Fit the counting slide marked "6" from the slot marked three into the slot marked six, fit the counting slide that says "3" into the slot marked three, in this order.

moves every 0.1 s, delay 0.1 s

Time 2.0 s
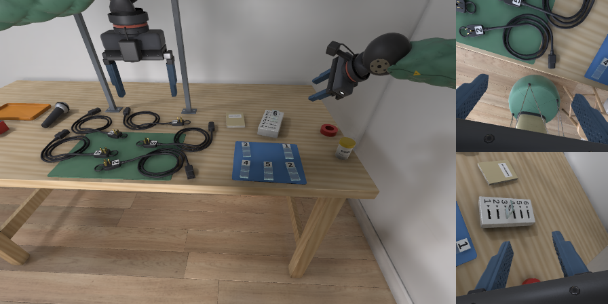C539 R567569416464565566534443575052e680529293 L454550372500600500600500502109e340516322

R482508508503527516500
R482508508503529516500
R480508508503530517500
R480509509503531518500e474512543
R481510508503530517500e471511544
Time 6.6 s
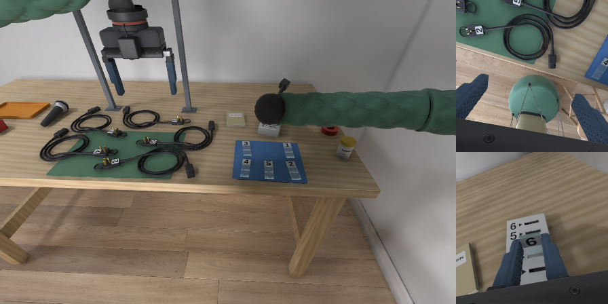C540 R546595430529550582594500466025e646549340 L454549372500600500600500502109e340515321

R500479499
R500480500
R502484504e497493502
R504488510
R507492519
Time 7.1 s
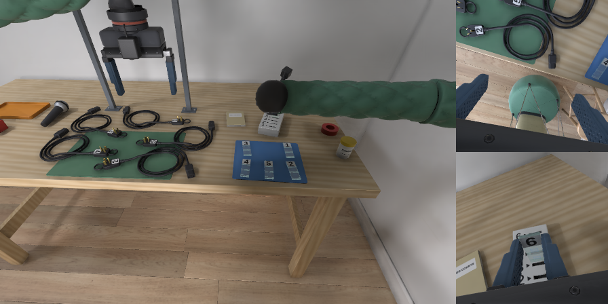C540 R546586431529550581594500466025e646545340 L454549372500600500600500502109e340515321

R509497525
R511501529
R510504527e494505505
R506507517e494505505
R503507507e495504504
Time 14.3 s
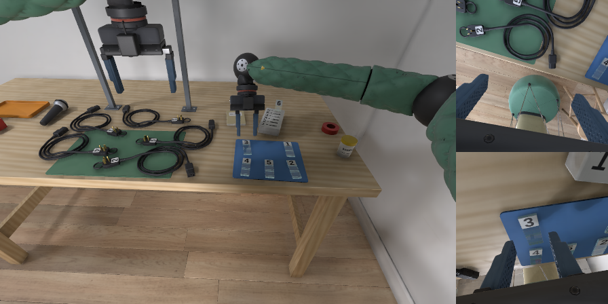C540 R517603402501587450600499501044e621549357 L454548371500600500600500502109e341515321

R501512498
R501510498
R501505499
hold
hold
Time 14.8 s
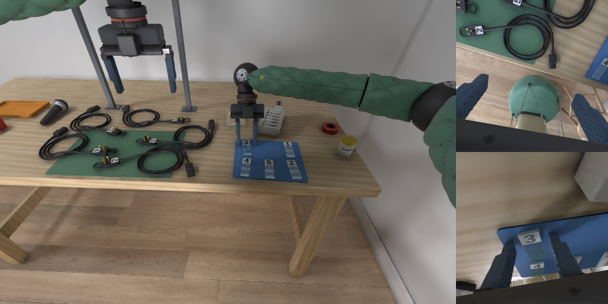C540 R517610401501587450600499501044e621552357 L454548371500600500600500502109e341515321

hold
R500499499500500500460
R500499499500500500460
R501499499500500500464
hold
R501494499501500500500
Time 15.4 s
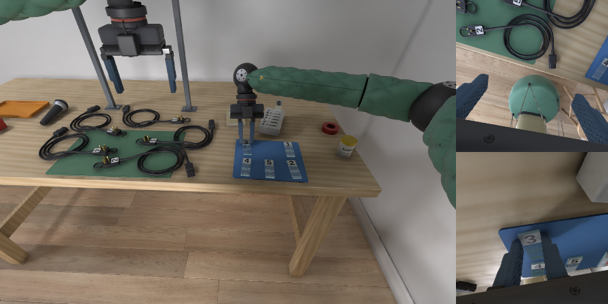C540 R517610401501587450600499501025e621552357 L454548371500600500600500502109e341515321

R501487499502501500500
R502476500506502499500
R504466502513502498500
R507460505520503497500e511468493
R510458509525504496500
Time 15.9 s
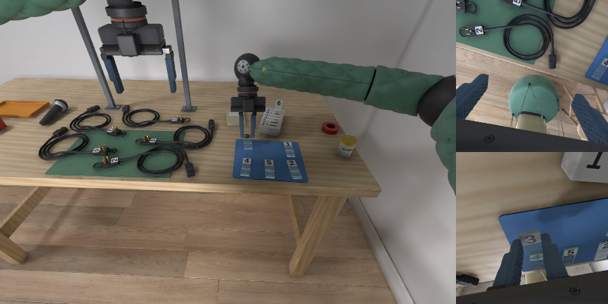C540 R517601402501591458600498499025e623547355 L454548371500600500600500502109e341515321

R514466513527505496500
R518477517528505496500
R522486521529505496500
R522491522529505495500
R523492522529505495500
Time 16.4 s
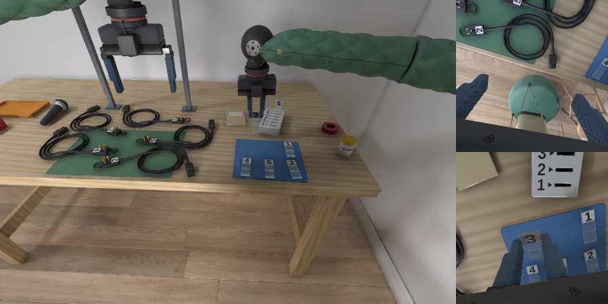C540 R525587410507600504599493488025e633532348 L454548372500600500600500502109e341515322

R523490522529505495500
R522489521529505496500
R522490520528505496500e512498491
R522490520528505495500
R522490520528505495500
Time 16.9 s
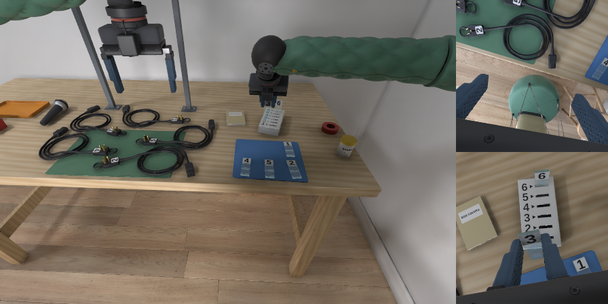C540 R536582421518584551597494476025e642528342 L454548372500600500600500502109e341515322

R518498516526504496500
R514508512522504496500
R510516507516503497500e498514504
R505517503511502498500
R502512501506501499500
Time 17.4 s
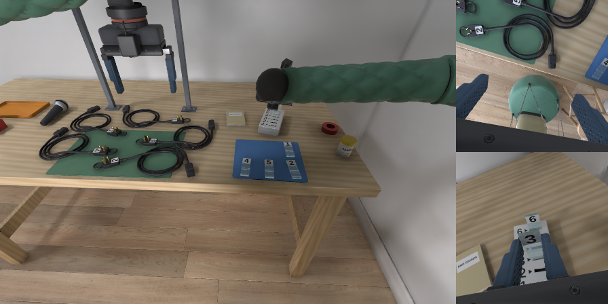C540 R545584429528555579594499467025e645532340 L454548372500600500600500502109e341515322

hold
R500499499501500500500
hold
hold
R501499499
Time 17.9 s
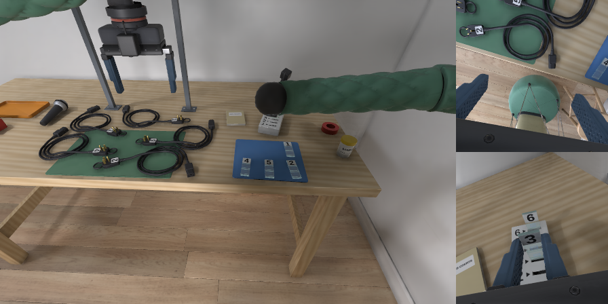C540 R545588429529550582594500466025e645535340 L454548372500600500600500502109e341515322

R501500499
R500501499
R500502500
R500503500
R500503499
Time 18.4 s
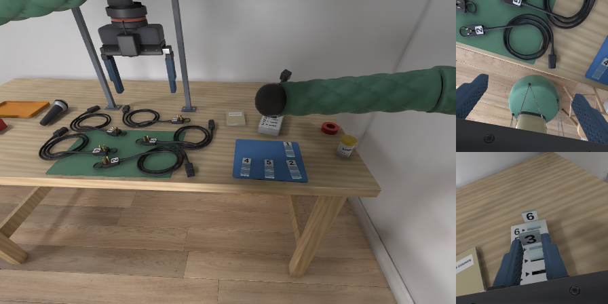C540 R545589430529550581594500466025e645535340 L454548372500600500600500502109e341515322

R500504498
R501504499
R501505499
R500505499
R500505499
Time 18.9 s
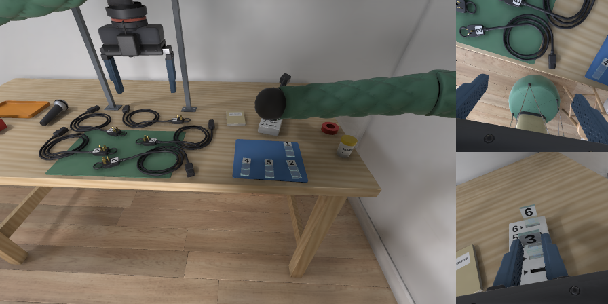C540 R545592429529550581594500466025e645537341 L454548372500600500600500502109e341515322

R500504499
R500504499
R500504499
R501504499
R500504499
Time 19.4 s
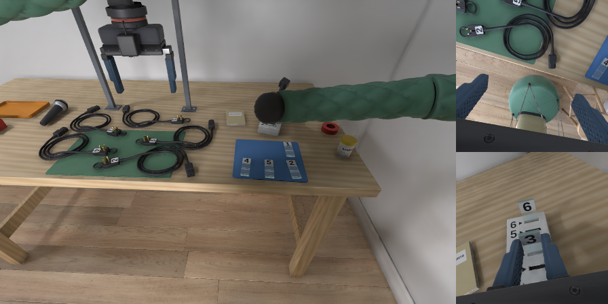C540 R545595429529550581594500466025e644538341 L454548372500600500600500502109e341515322

R500503499
Re497501503
hold
hold
R500500499
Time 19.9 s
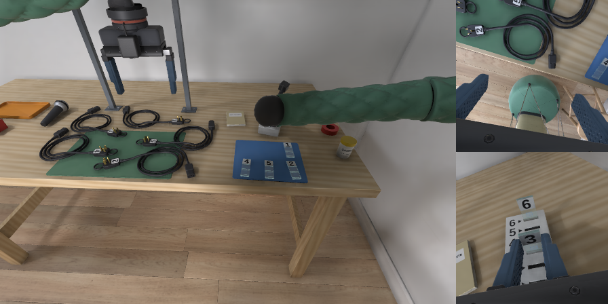C539 R545597430529550582594500466025e644539341 L454549372500600500600500502109e341515322

R500500499500500500521
hold
hold
hold
R500496497
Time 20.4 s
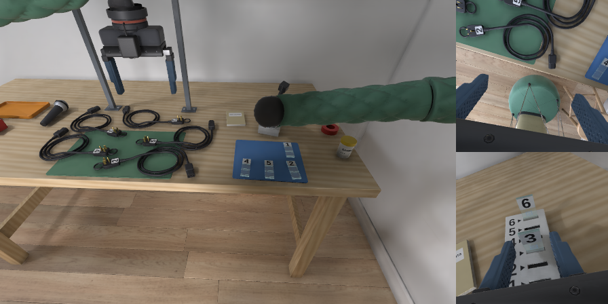C540 R545597429529550582594500466046e644540341 L454549372500600500600500502109e341515322

R498490492
R495482485
R492470477e497486500
R491461473
R491455472
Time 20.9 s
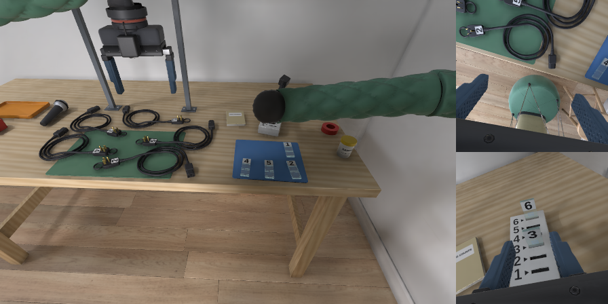C540 R543588423529550582594500466046e644536340 L454548372500600500600500502109e340515321

R492457475
R494467481e496485500
R496478488
R499489494
hold
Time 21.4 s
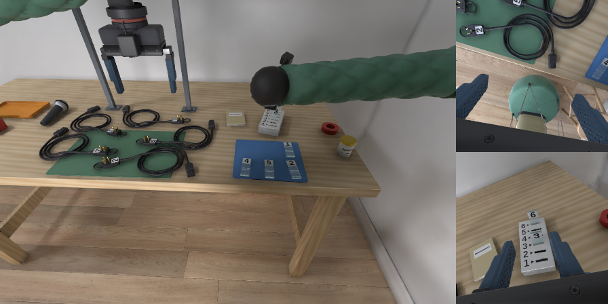C539 R539572413529550582594500466046e645527339 L454548372500600500600500502109e341515322

hold
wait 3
R499498499
hold
hold
hold
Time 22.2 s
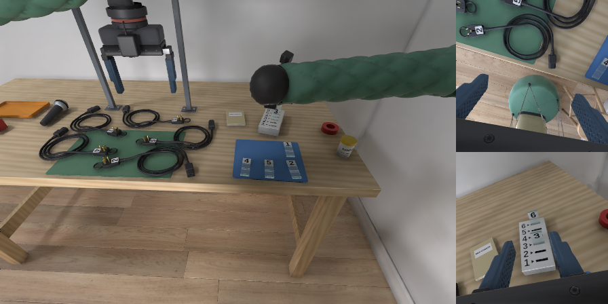C539 R539571413529550582594500466046e644526339 L454548372500600500600500502109e341515322

hold
hold
hold
hold
hold
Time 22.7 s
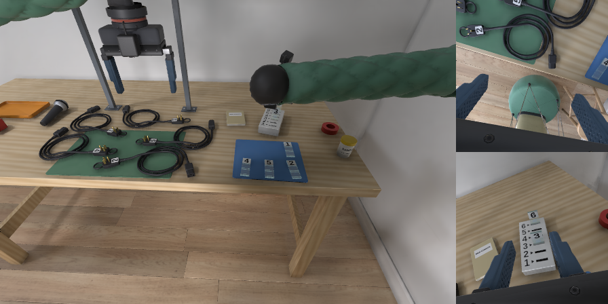C539 R539571413529550582594500466046e644526339 L454548372500600500600500502109e341515322

hold
hold
hold
hold
hold
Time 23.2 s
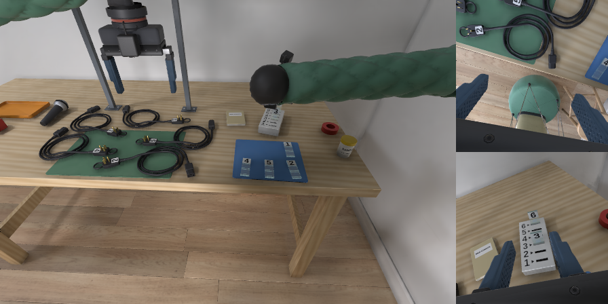C539 R539571413529550582594500466046e644526339 L454548372500600500600500502109e341515322

done
